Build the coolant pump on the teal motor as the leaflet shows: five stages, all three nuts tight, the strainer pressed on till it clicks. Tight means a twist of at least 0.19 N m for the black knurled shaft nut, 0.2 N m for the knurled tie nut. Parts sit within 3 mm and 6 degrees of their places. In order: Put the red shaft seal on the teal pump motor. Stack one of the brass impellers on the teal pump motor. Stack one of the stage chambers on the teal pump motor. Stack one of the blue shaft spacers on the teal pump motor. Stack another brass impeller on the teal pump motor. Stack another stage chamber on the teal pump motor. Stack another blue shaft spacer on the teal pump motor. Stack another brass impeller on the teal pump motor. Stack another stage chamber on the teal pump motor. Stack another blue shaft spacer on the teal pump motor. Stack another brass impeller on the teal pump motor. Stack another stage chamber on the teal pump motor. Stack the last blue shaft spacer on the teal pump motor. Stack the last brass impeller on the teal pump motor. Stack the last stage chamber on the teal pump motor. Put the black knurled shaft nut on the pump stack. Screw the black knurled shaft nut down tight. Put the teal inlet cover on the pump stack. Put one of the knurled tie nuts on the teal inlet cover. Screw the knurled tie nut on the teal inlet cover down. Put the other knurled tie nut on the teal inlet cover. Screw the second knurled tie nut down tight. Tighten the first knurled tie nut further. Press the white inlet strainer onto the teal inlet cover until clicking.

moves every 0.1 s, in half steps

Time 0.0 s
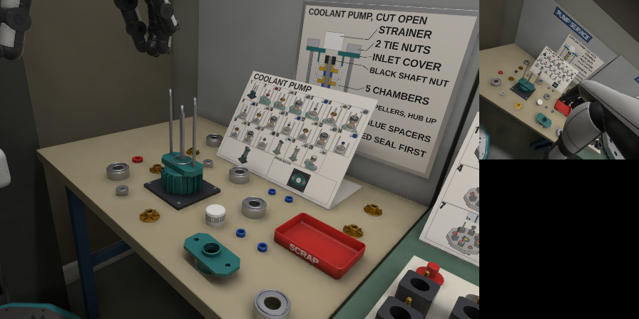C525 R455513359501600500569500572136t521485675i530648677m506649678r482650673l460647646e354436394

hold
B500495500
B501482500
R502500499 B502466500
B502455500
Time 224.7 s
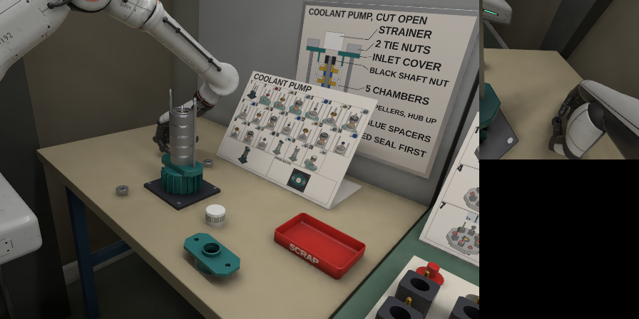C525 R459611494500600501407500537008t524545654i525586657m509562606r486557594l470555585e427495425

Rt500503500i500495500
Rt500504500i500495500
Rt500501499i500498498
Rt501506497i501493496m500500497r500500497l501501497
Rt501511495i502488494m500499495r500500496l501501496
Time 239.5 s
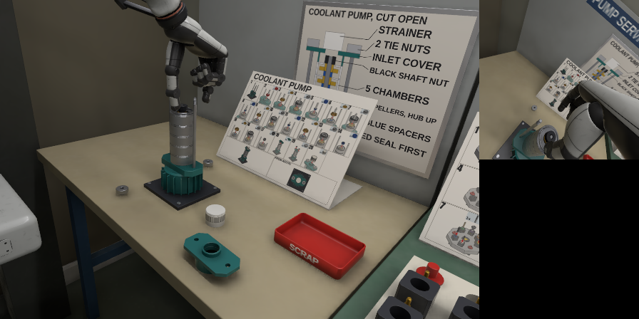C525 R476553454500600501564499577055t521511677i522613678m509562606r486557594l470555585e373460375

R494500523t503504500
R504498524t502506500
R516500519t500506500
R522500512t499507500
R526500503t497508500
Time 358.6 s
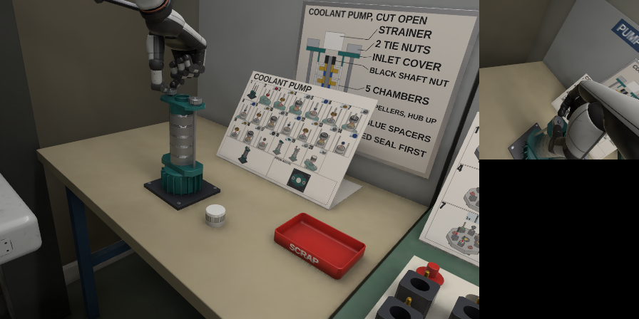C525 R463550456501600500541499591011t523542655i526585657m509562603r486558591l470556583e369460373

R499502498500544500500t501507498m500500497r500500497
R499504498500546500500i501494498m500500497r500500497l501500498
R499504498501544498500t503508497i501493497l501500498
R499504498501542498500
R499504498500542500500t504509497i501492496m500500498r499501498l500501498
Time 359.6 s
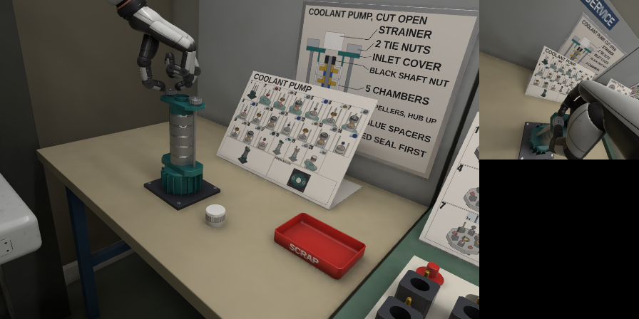C525 R463550456501600501596499530010t522543655i525587657m509562596r486559586l470557578e365461366

R497506497498558499500t504512496i502487495r500501498l500500498
R497508497498556499500
R497508497498556499500t504513495i502486494m500501498
R497508497498554501500
R497508497498536501500t505514495i502485493r499500499l501501499
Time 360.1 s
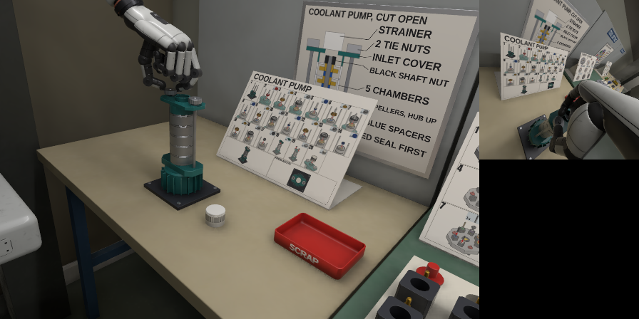C525 R463550455502600501598498481011t522543655i525587657m509563594r486559584l469557576e372460373

hold
R497508497t506515494i503484492m500500499r500501498
hold
Rt504512495i502487494m500500499l500500499
R497504497499506502500t502504499i501495499r500499500l500501500
R497500497499510502500t500499500i500501500m500500501r499499501l500500501
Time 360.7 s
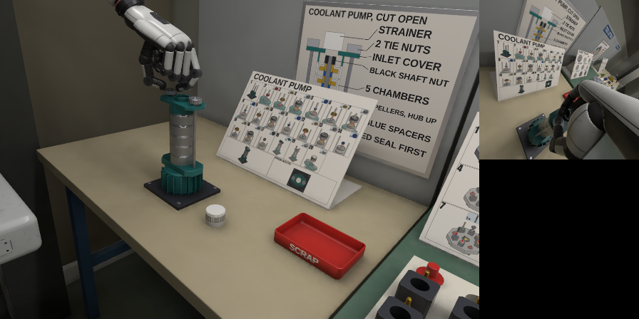C525 R463550455502600500597498478011t522543655i525587657m509563593r486560582l469558575e374460375

R497500497500510500500t500498500
R497500497500502500500t500497500i499502500
R498500499500478500500t500497500i500503500
R501500498500456500500t500499500i500503500
R501498498500442500500i500502500
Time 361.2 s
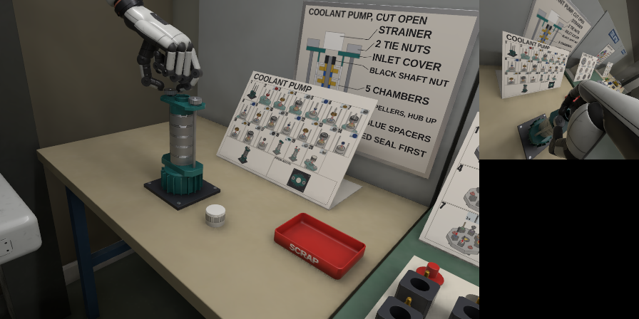C525 R463551455501600500600499490016t522540655i525591657m509563594r485559583l469558576e372460372

R501496498502432501500t501501500i499502499m500499504r500500503l501500502
R499496498502434501500t502501500i500501499m500499507r501497504l500500504
R501496498502442501500t502501500m500500508r501497505l500500504
R500498500502450499500i500499500m500500506r500498505
R502498499502454499500t501501500m500500504r500500503l500500502
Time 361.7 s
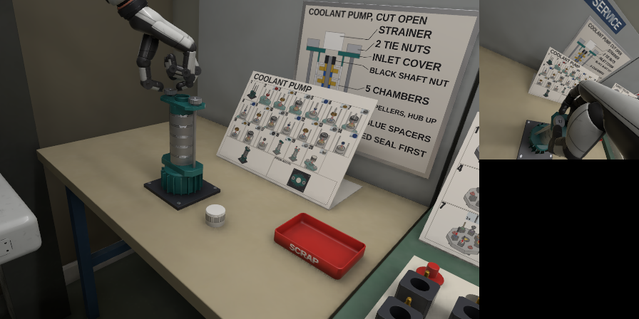C525 R463551456501600499589500546015t524541655i525592657m509562603r486556589l469558580e364461366

R502498499502456501500r500500503l500500502
R502496499502458501500m500500502l500499502
R501498498502460501500r500501502l501499501
R501498498502458501500r500501502l501499501
R502498501502458501500l501499501
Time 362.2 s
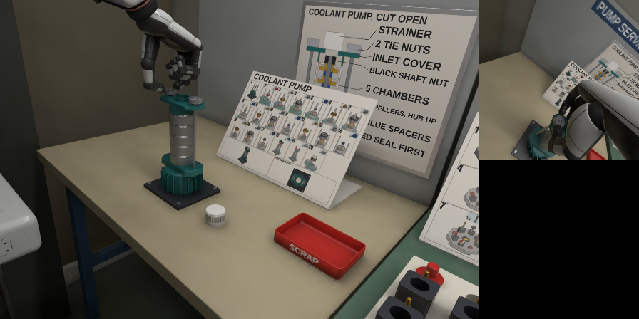C525 R463551456501600499563500577013t524542655i524592657m509562605r486557593l469557583e364460368

R502498501502454501500
R500498500502450501500l500499501
R502498501501458502500
R502498501501478502500
Rl501500501
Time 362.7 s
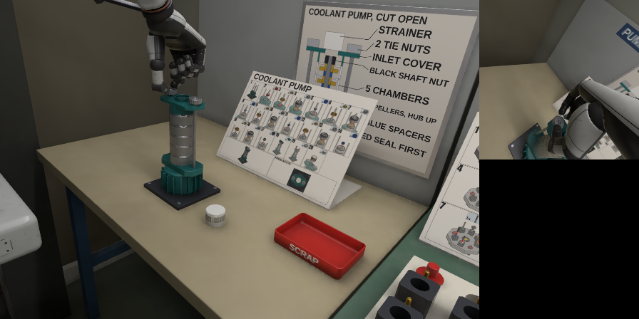C525 R463550456502600500531499595014t525541655i524592657m509562605r486557594l469556584e370460373

hold
hold
Ri501495500
hold
Ri501495500
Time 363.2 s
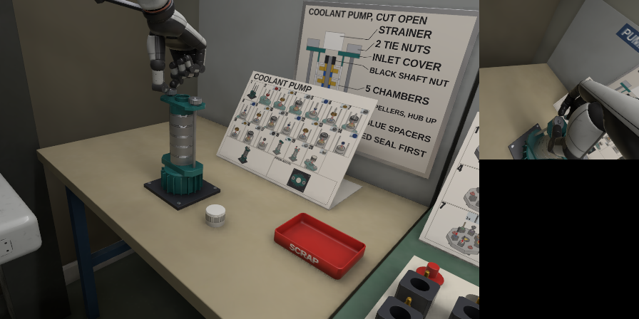C525 R463550456501600500531499595012t524541655i525587657m509562605r486557594l470556585e370460374

Ri500495500
Ri500495500
Rt500503499i500497499
Rt501511496i502491495m500500497r500500497l500500497
Rt502518493i503485491m500499495r500500496l500500496
R501500498500506500500t502520492i503482490r500500496l501501496
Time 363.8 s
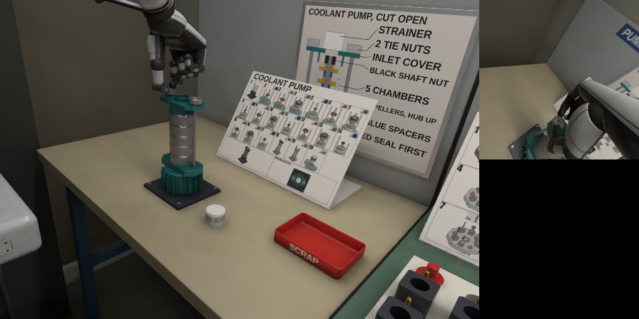C525 R463550456501600500532499595011t524541655i525585657m509561601r486557591l470556581e370460374

R501502498500516500500t502522491i504481489m500500495r500500496l501501496
R501504496500530500500m500500495r500500496
R501504496500540500500m500500496r500500496l500501497
R499504496500546500500m500500496r500501496l500501497
R499504496501546498500m500500496r499501496l500501497
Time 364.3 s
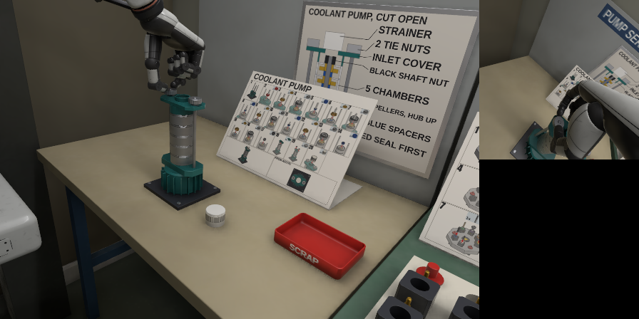C525 R463550456500600500561500579009t519543655i528585657m509561594r486557584l470558576e365460370

R501504496501542498500t507521491m500500496r499501496l500501497
R501504496501542498500t509520491m500501497l500501497
R499506496500542500500m500502498r500502498
R499506496500544500500
R499506496498546499500t510520491m500502498r500502499
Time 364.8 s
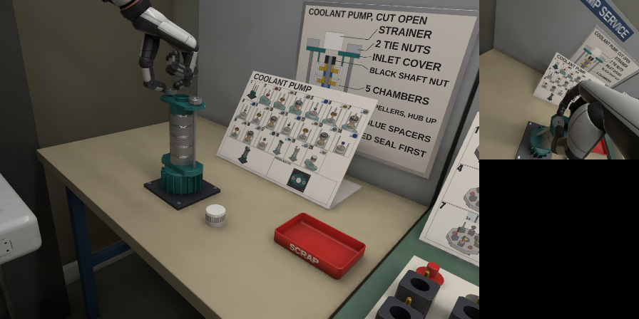C525 R463550456501600501587499550010t519543655i529585657m509563590r486559581l469559573e363461366

R499506496498550499500
R499506496500554500500t511520491r499502499
R499506496500556500500
R497508495498560499500
R497508497498560499500
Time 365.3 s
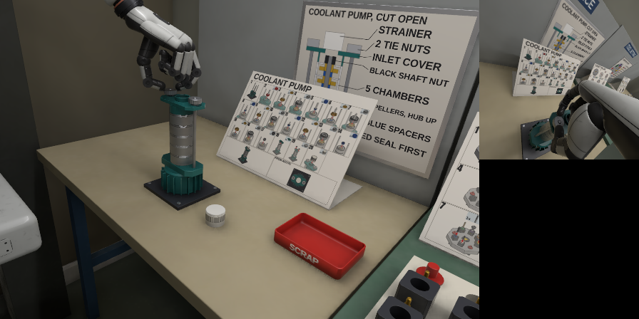C525 R463550455502600501600498502010t519543655i529585657m509564589r485561580l469559572e369460368

R497508497498558501500
R497508497499542502500t512520491
hold
R497508497498508501500
R497508497498504501500
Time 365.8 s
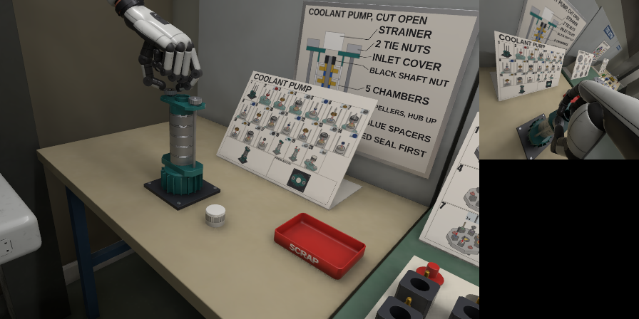C525 R463550455502600501598498479011t520543655i529585657m509564589r485561580l469559572e373460374

Rt510519492i500481490
R497506497499506502500t506509497i500492496
R497502497499512502500t500499500i501500500
R497500497500512500500i502501500
R496500499500506500500t500498500i501502500
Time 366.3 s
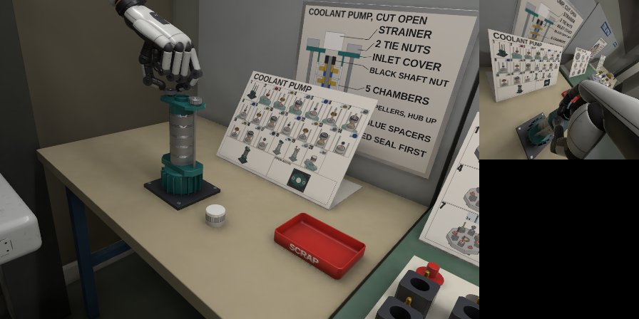C525 R463550455501600500597499474012t520542655i529587657m509564589r485561580l469559572e374460375

R498500499500486500500t499497500i500502500
R500500500500464500500t500496500i500503500
R501498498500446500500t500499500
R499498498500434500500t501501500i499503500m500499503r500499502l500499502
R499498498500432500500t503502500i498502499m500498509r501497505
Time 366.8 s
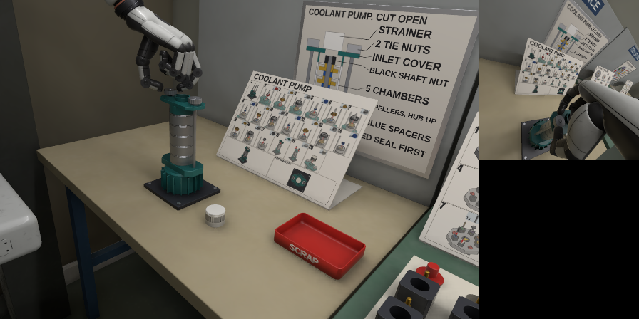C525 R463551455501600499598499518016t520540655i528591657m509563591r486560581l469558574e369460368

R501498498502440501500t503502500i497501499m500497511r501496506l501497507
R502496499502448501500t503501500m499499510r500498509l501499505
R502496499502452499500i498500500m499500507l501499503
R501498498502456499500r499501505l500500502
R501498498502458501500t501500500m500500502r500500503l500500502
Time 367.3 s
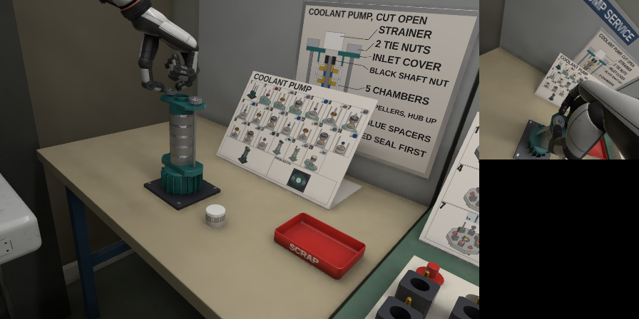C525 R463551456501600499579500561014t524541655i525592657m508561604r486557592l469556580e364461366

R502498499502458501500l500500502
R502498499502458501500m500500501l501500502
R501498498502458501500r500500501l501500502
R500498500502456501500l501500502
R502498501502452501500
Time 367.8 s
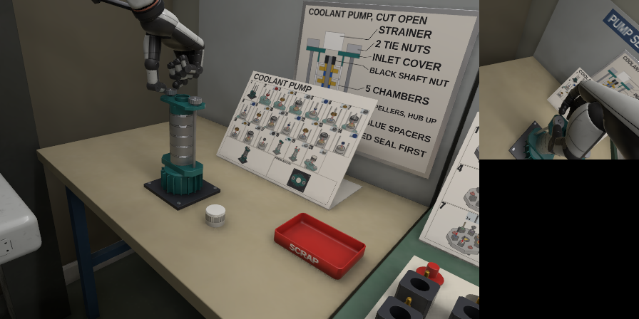C525 R463550456502600499548500588014t524541655i525592657m509561605r486557594l470556583e366460370

R502498501501454502500l500499502
R502498499501472502500l500499501
R501498498501490502500
hold
R500500500
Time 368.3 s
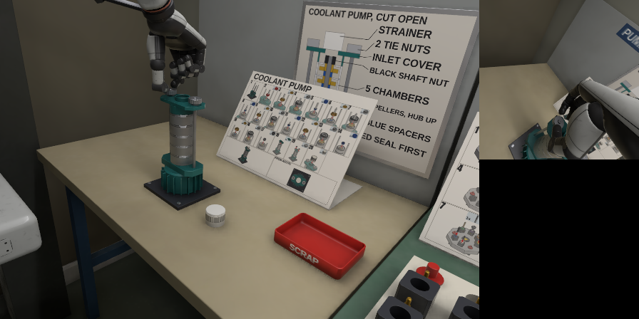C525 R463550456501600500531499595014t524541655i525592657m509561605r486557594l469555584e370460373

Rt500503500i500496500
Rt500505500i500495500
Rt500500499i501495500
Rt500500499i501495500
Ri501494500
